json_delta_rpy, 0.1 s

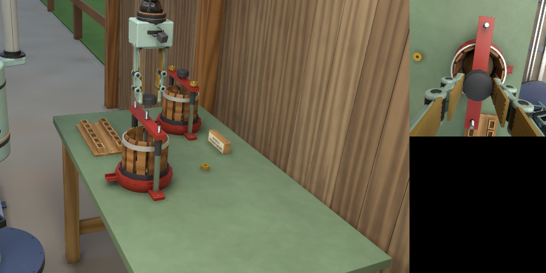R 566 349 315, 1 0 -100, -39 -92 -1, 49. Base. Camera 1622 -680 832, -56 72 -40, 76 65 9

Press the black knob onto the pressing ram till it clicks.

{"arm": {"position": {"x": -0.6, "y": 0.0, "z": -6.1}, "grip": 0.23}}
